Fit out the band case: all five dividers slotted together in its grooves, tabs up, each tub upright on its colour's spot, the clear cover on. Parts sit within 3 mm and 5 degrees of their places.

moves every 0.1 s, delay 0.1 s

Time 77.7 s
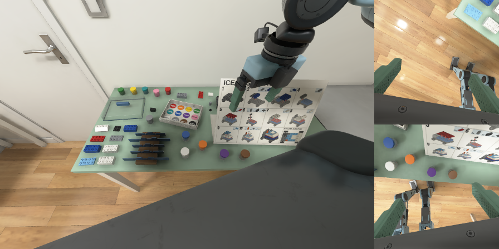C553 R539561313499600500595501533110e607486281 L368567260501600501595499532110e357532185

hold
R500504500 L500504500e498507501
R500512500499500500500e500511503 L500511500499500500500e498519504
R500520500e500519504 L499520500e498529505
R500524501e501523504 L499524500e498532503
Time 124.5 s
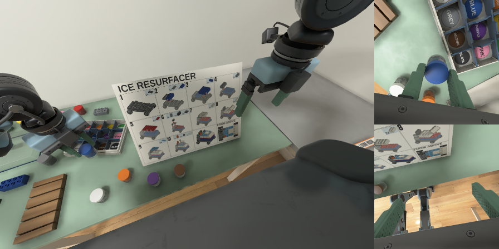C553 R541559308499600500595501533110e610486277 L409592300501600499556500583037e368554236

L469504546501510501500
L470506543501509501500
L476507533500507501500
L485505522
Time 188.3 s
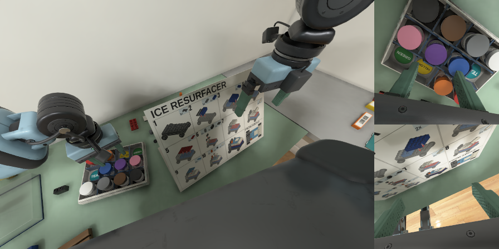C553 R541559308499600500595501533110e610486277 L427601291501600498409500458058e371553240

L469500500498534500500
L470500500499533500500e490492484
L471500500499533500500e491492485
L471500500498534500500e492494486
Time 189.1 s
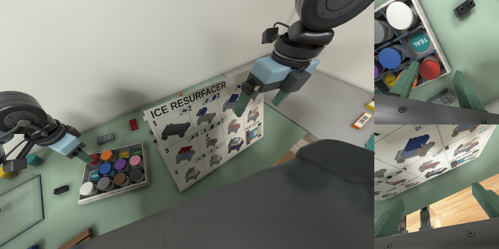C553 R541559308499600500595501533110e610486277 L403601291497600495413500550058e364549228

L473500500499533501500
L473500500499533501500
L472500501499533501500
L472500501499533501500
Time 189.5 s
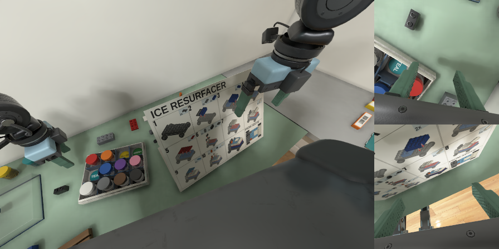C553 R541559308499600500595501533110e610486277 L389601291493600497454500589058e361548223

L471500501499534501500
L471500501499534501500
L470500501499533501500e496494488
L469500501499534501487e496494488
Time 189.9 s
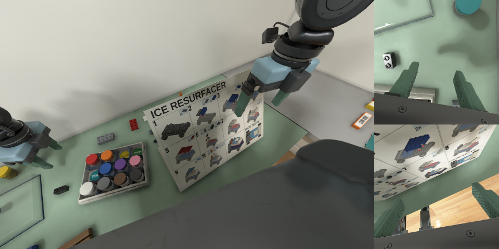C553 R541559308499600500595501533110e610486277 L378601291491600500497500600058e360546217

L468500501500534501500e496495486
L466501501500534501500
L463501501500533501500
L463502501500532501513
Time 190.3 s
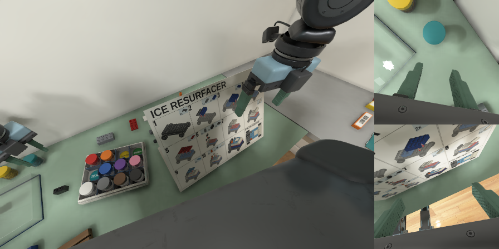C553 R541559308499600500595501533110e610486277 L363601292491599505546500589045e358544212

L469502501500526501500
L478502501500517501500
L488501500500509501500
hold
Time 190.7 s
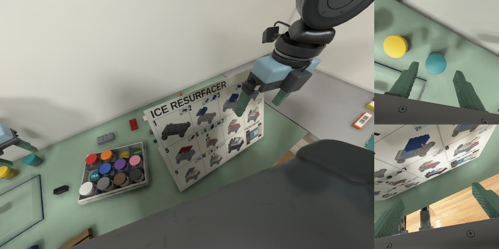C553 R541559308499600500595501533110e610486277 L352602292491599508569500573058e358544210

hold
L500500500
L500501500
L499506502
L499511503
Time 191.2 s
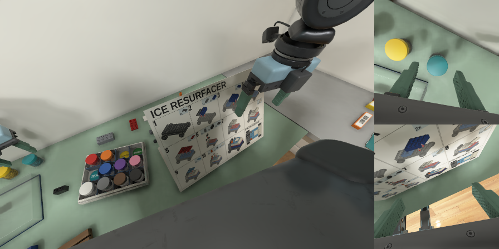C552 R541559308499600500595501533110e610486277 L352604293491599508569500573058e358545210

L500514502
L500514500
L500508500
hold
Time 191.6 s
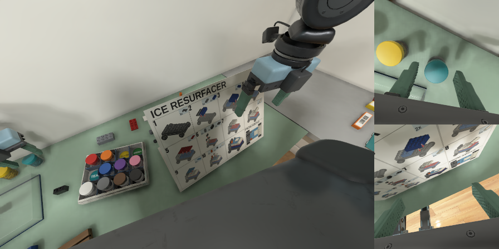C553 R541559308499600500595501533110e610486277 L352608293491599508569500573058e358546211

hold
L501500500500500500475
hold
hold
hold
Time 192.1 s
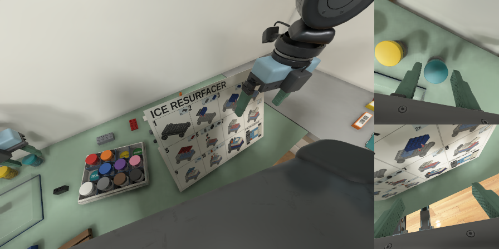C553 R541559308499600500595501533110e610486277 L352608293491599508569500573037e358546211

hold
hold
L500497500500500500495
L499490500
L501478500
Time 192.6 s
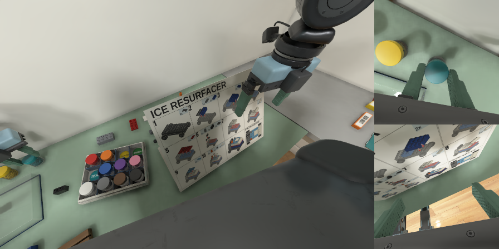C553 R541559308499600500595501533110e610486277 L352606293491599508569501573037e358546211

L504465499
L516464496500498500500
L533475493500496500500
L546487491500494500500
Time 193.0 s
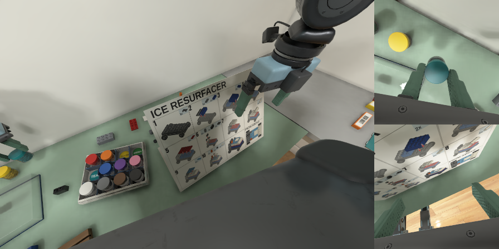C553 R541559308499600500595501533110e610486277 L360593291490599508567500575037e358542209

L551494490500493499500e500497500
L552499489500493499500e500496502
L553501489500493499500
L552501489500493500500
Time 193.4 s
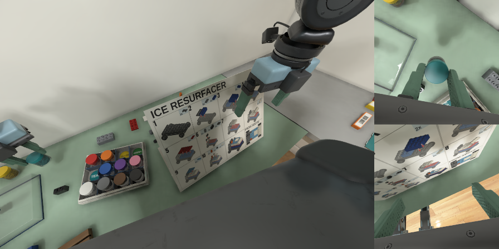C553 R541559308499600500595501533110e610486277 L385592286490599507557500582037e358541211

L551501490500493500500
L551503490500493499500
L550505490500494499500
L541505491500496499500
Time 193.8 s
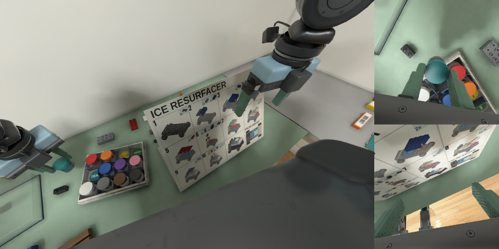C553 R541559308499600500595501533110e610486277 L407593281489599506549500587037e360543219

L529504494500497499500
L516502497
L506501499
hold
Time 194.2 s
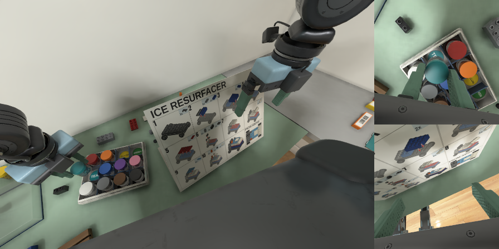C553 R541559308499600500595501533110e610486277 L413594280490599506548500588037e362544224

hold
L499506500
L499513501e500503499
L500522501e500506499
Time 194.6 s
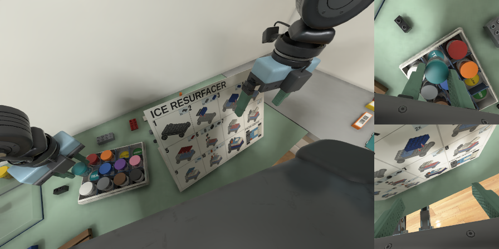C553 R541559308499600500595501533110e610486277 L413597280490599506547500588037e362545224

L500528500500501500500e500511498
L500524500e500511498
L500516500e500506499
L500508500
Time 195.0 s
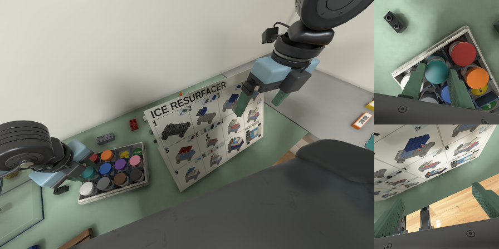C553 R541559308499600500595501533110e610486277 L413607280490599506548500588037e362549224

L500502500500500500510
L500500500500500500508
hold
hold
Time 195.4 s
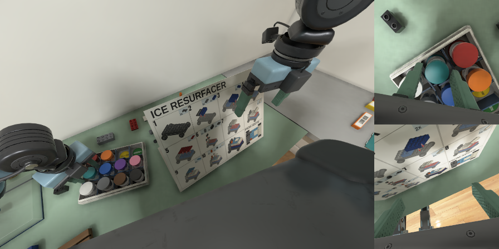C553 R541559308499600500595501533110e610486277 L413608280490599506548500588045e362549224

L500499500
L499492500
L495486500
L479485501500501500500
L461489501500503500500
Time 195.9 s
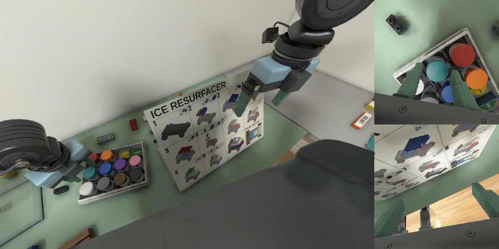C553 R541559308499600500595501533110e609486277 L409603280490599506549500587045e361547221

L450494500500504500500
L446498500500505500500
L446500500500506500500
L445500500500507500500
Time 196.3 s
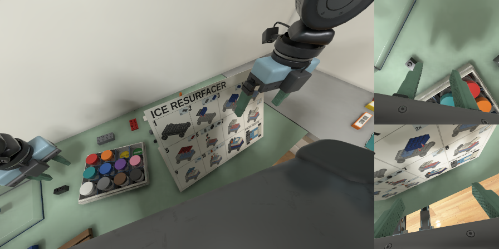C553 R541559308499600500595501533110e610486277 L383601280491599507556499583045e357545207

L444500501500507501500
L445500501500506501500
L446501501499506501500e499495490
L445501500499506501500
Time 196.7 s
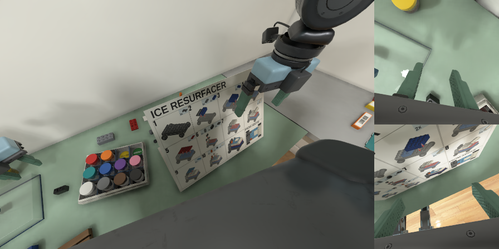C552 R541559308499600500595501533110e610486277 L361601281491599507563500578045e357543200

L446501501500506500500
L449502500500505500513
L461502500500503501500
L476502501500502501500
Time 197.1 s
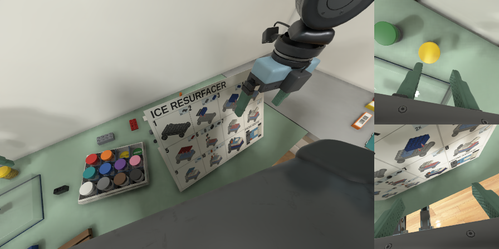C553 R541559308499600500595501533110e610486277 L340602281492599508568500573058e357543200

L489501501
L497500500
hold
L500500500
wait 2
L499506501
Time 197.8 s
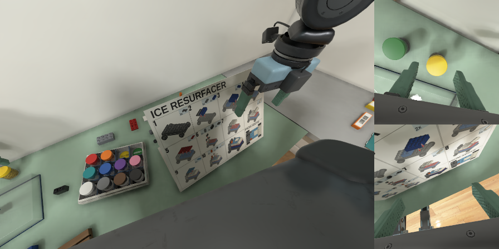C553 R541559308499600500595501533110e610486277 L337602281491599508569500572058e357544200

L499512502
L499514502
L500513501
L501508500
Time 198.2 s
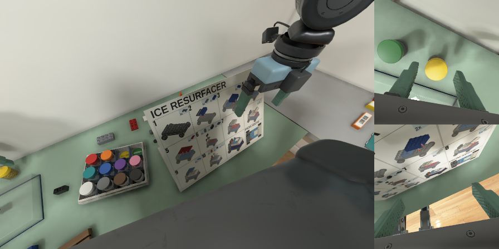C553 R541559308499600500595501533110e610486277 L337608282491599508569500572058e357545201

hold
hold
L500500500500500500475
hold
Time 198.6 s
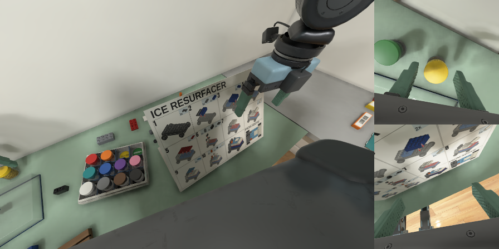C553 R541559308499600500595501533110e610486277 L337608282491599508569500572050e357545201

hold
hold
L500499500
L500493500500500500495
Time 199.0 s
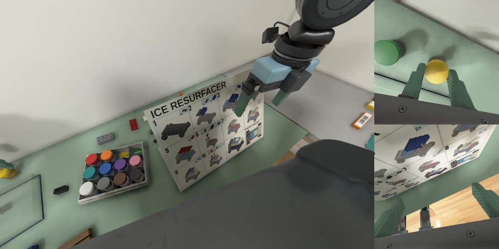C553 R541559308499600500595501533110e610486277 L337608282491599508569500572037e357545201

L500484500
L503471500
L509463502500499500500
L525469505500498500500
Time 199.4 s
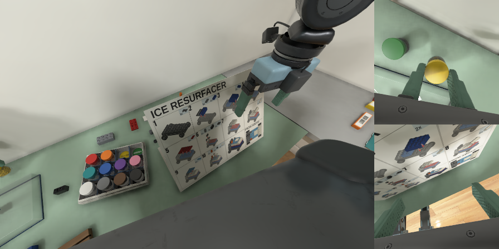C552 R541559308499600500595501533110e610486277 L340595282491599509568500573037e357543201

L541482508500497500500e500493504
L549492510500497500500e500494507
L552497510500496500500
L552500509500496499500
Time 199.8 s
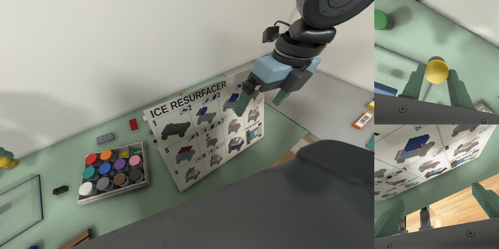C553 R541558307499600500595501533110e610486276 L362591286490599508564500577037e357540204

L553500510500496499500
L552501509500496499500
L552501510500495499500
L552500510500495500500
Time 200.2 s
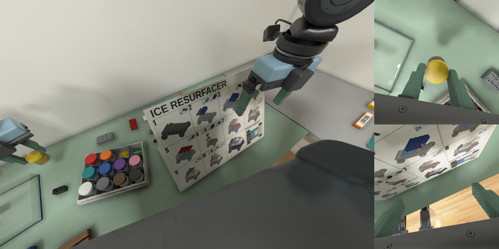C553 R541558308499600500595501533110e610486276 L382591290491599507560500580037e359541214

L552500510500495500500
L551500510501495499500
L552500510501496499500e514499535
L551501510500496500500
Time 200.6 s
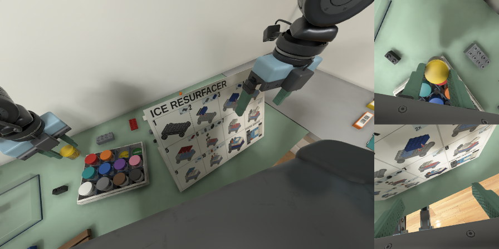C553 R541559308499600500595501533110e610486277 L405592294490599507554500584037e363542229

L552502510500496500500
L551504509500496499500
L547504509500497499500
L536504507
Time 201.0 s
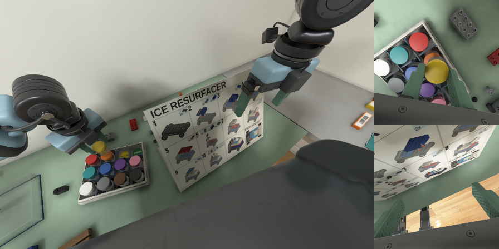C553 R541559308499600500595501533110e610486277 L427593298490599506549500587037e373544245

L523503504500499500500
L511501502
hold
L499500500
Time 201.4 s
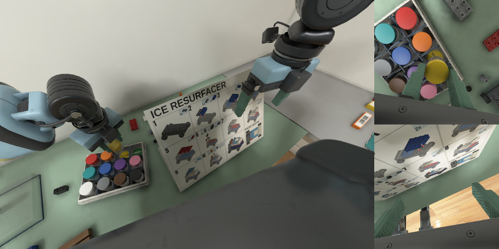C553 R541559308499600500595501533110e610486277 L434594299490599505548500588037e377545250

hold
hold
hold
L500506499
L500513499
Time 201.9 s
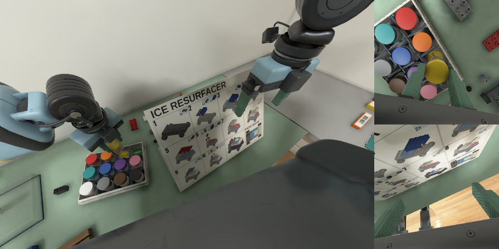C553 R541559308499600500595501533110e610486277 L434595299490599505548500588037e377545250

L500522500e500508499
L500528500e501511499
L500525500e501511499
L501517500
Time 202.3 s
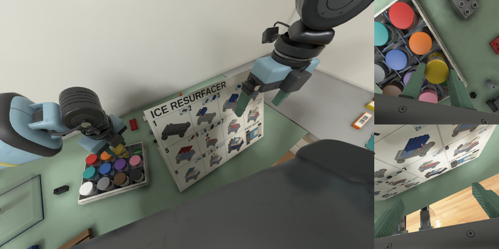C553 R541559308499600500595501533110e610486277 L434605299490599505548500588037e377550249

L500508500
L500502500500500500510
L500500500500500500508
hold
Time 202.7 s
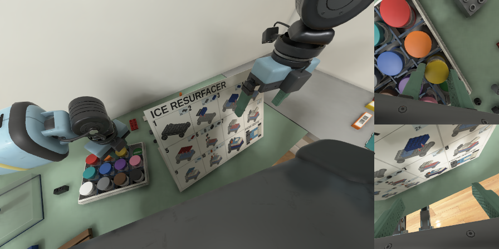C553 R541559308499600500595501533110e610486277 L434608299490599505548500588045e377551249

L500500500
L500499500
L499493500
L496487499
L482486495
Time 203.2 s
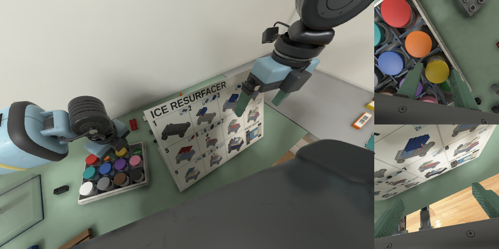C553 R541559308499600500595501533110e610486277 L433605299490599506548500588045e376550249

L467488491
L456493488
L452498487
L451500486
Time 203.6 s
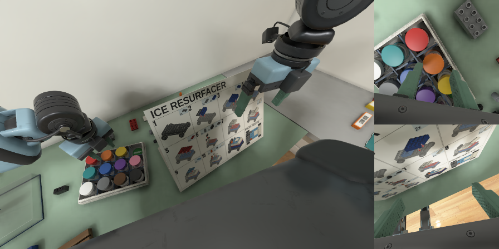C552 R541559308499600500595501533110e610486277 L415601294490599506548500588045e367547235

L450500486
L450500486
L449500487e487494462
L449500487e490493465
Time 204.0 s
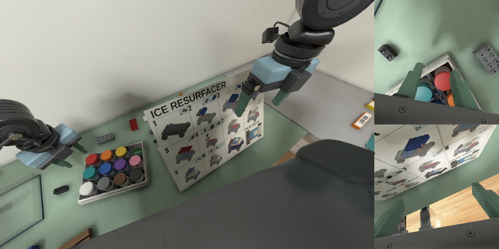C553 R541559308499600500595501533110e610486277 L393601288490599506548499588045e360545218

L450499487e493493469
L450500486
L450500486
L450500487
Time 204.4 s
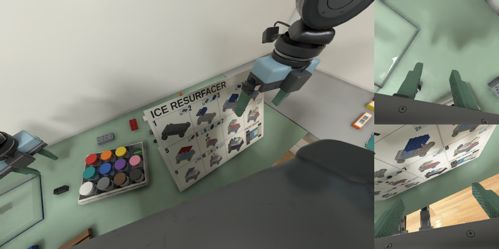C553 R541559308499600500595501533110e610486277 L373601283490599506548499588045e357543204

L450500487499499501500
L450500487
L450500487
L450501486
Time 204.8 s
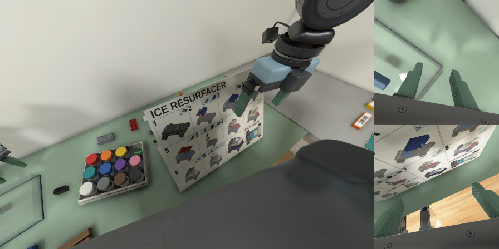C553 R541559308499600500595501533110e610486277 L348601277490599506547500588045e357543196

L450501486
L451501487
L455502488500500500513
L467502491
